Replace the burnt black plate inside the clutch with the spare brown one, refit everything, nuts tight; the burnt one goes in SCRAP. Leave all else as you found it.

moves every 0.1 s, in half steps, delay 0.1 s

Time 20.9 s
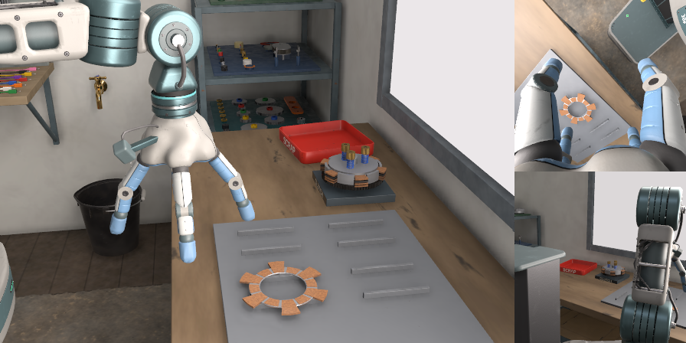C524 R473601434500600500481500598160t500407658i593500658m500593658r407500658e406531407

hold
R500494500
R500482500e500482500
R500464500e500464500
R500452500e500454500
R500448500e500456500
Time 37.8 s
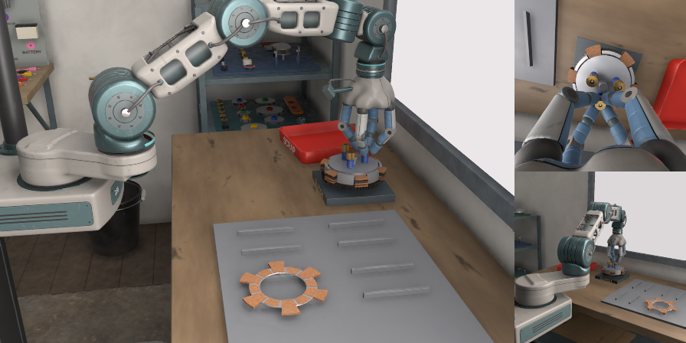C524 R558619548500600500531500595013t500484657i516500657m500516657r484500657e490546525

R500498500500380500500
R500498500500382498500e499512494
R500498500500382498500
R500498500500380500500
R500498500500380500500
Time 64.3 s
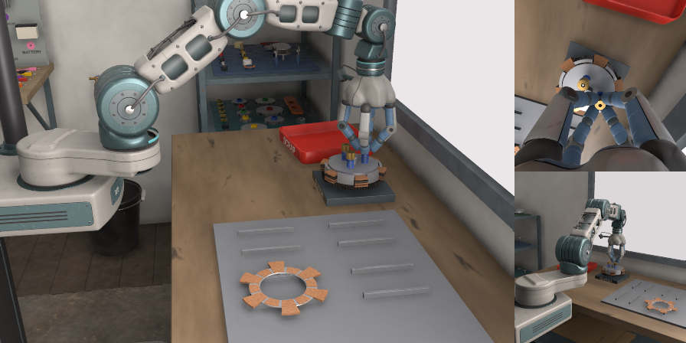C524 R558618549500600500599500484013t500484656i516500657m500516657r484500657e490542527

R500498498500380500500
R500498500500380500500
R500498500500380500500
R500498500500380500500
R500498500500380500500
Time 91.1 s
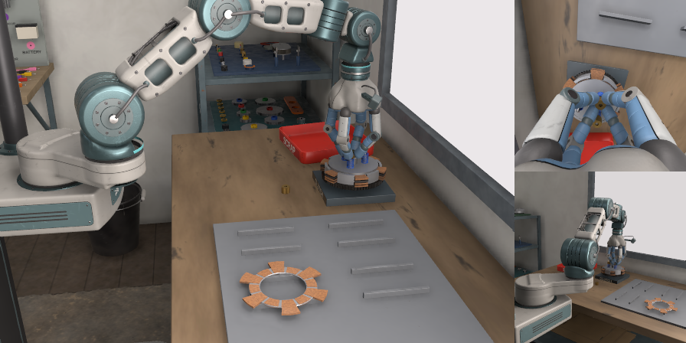C524 R549619542500600500413500549014t500484657i517500657m500517658r483500657e483540517

R500496500500554500500t500497500i503500500m500503500r497500500
R498496500500596500500t500495499i505500499m500505499r496500499
R498496500500616500500t500494500i506500500m500505499r495500500
R500496498500620500500t500496500i503500500m500503500r496500500
R500498500500622500500m500501500r498500500e498498500
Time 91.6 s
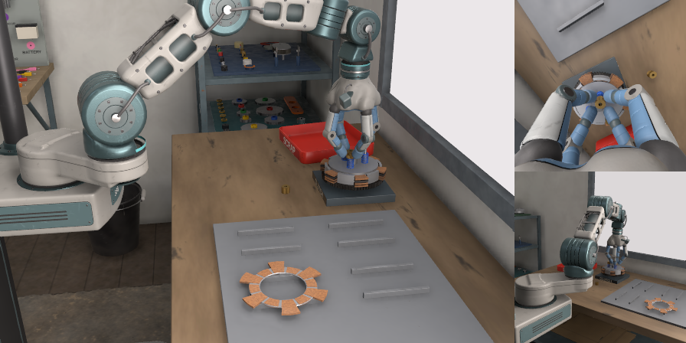C524 R549618542500600500465500594026t500478657i522500657m500523657r478500657e482539517

R500500500500622500500
R500500500500622500500
R500500500500620500500
R500498500502620500500
R500498498502622500500
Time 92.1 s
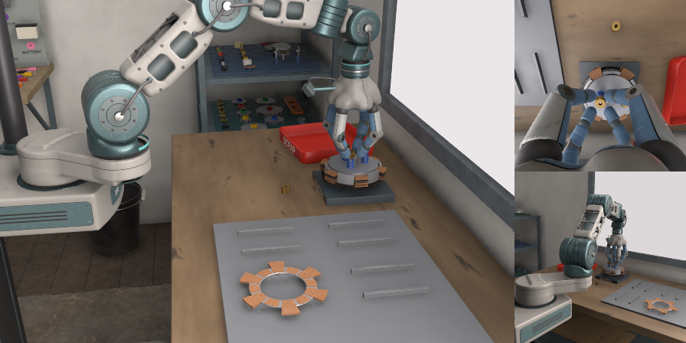C524 R549618542500600500569500572027t500477657i523500657m500523657r477500657e482537518

R500500500500622500500
R500500502500620500500
R500500500500620500500e500498502
R500500498500622500500
R500500498502622500500
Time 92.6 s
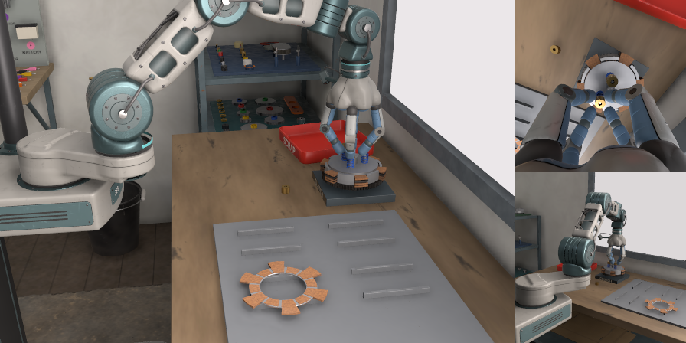C524 R549617542500600500595500469027t500477657i523500657m500523657r477500657e482535520

R500500502502620500500
R500498500500620500500
R500500500500622500500
R500500500500622500500
R500500500500622500500e499498504
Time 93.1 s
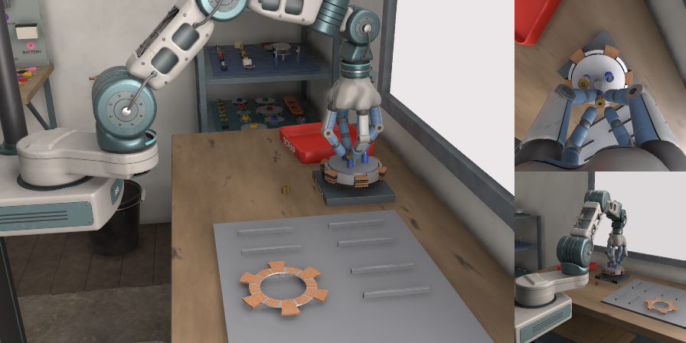C524 R549618542500600500514500401027t500477657i523500657m500523657r477500657e482533522

R500502500500622500500
R500504498500620500500
R500504500500620500500
R500504500500614500500
R500502500500572500500
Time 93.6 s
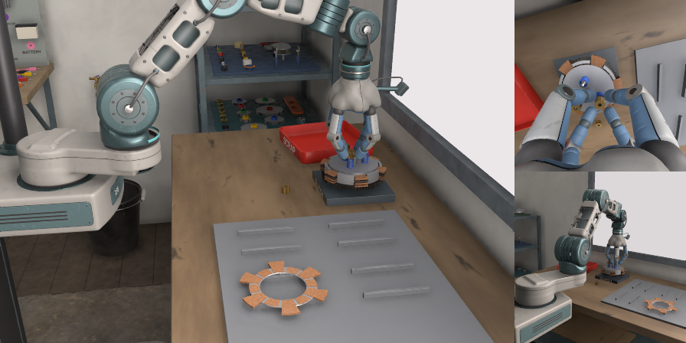C524 R549618542500600500418500443027t500477657i523500657m500523657r477500657e482532524

R500500500500526500500
hold
hold
hold
hold
R500500502500496500500t500505500i491500500m500495500r505500500
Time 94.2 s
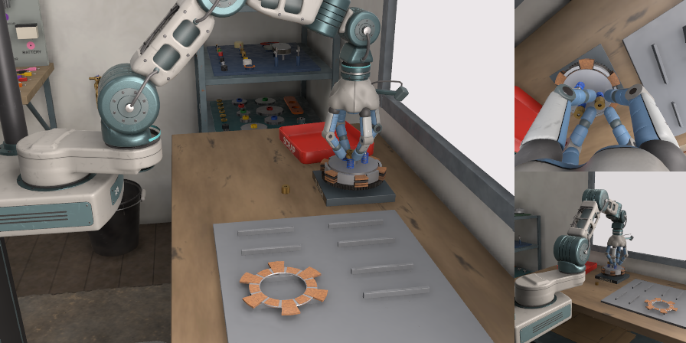C524 R549619542500600500407500462027t500477657i523500657m500523657r477500657e482532525

R500500502500494500500
R500500500500492500500t500505500i496500500m500495500
R500500500500492500500t500505500m500495500r505500500
R498500500500490500500t500505500i501500500m500495500r501500500
R500500500500480500500t500502499i494500498m500496498r504500498
